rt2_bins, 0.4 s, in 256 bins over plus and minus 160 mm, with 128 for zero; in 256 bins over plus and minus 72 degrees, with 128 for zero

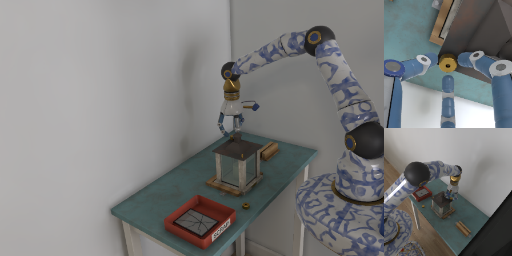R 558 -62 175, 0 0 -100, 10 100 0, 31, tips 0 -24 147, 20 12 146, -20 12 146. Base. Camera -167 1001 773, 61 -69 -40, -77 -64 -7

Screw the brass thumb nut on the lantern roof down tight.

0 128 128 125 128 127 218 199 128 128 128 128 128 128 128 128 128 128 128 128
